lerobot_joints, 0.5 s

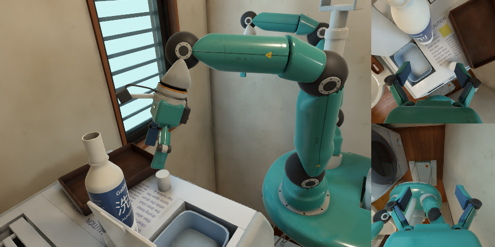R joints -21 10 78 -19 98 19, 414 -197 141, 0 0 -100, 0 -100 0, 96. L joints 32 -10 81 -27 76 17, 307 556 166, 21 36 -91, 80 -60 -5, 96. Torso joints 520. Camera -40 851 457, 57 -69 -44, -80 -60 -10
{"right_j1.pos": -20.7, "right_j2.pos": 10.2, "right_j3.pos": 78.1, "right_j4.pos": -18.9, "right_j5.pos": 98.5, "right_j6.pos": 19.0, "right_grip.pos": 100, "left_j1.pos": 32.0, "left_j2.pos": -10.2, "left_j3.pos": 80.6, "left_j4.pos": -27.0, "left_j5.pos": 75.5, "left_j6.pos": 16.8, "left_grip.pos": 100, "t1.pos": 519.7}

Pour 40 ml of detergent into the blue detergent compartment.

{"right_j1.pos": -20.7, "right_j2.pos": 10.3, "right_j3.pos": 78.1, "right_j4.pos": -18.9, "right_j5.pos": 98.5, "right_j6.pos": 19.0, "right_grip.pos": 100, "left_j1.pos": 21.4, "left_j2.pos": -10.2, "left_j3.pos": 92.6, "left_j4.pos": -53.5, "left_j5.pos": 66.8, "left_j6.pos": 57.7, "left_grip.pos": 100, "t1.pos": 519.7}
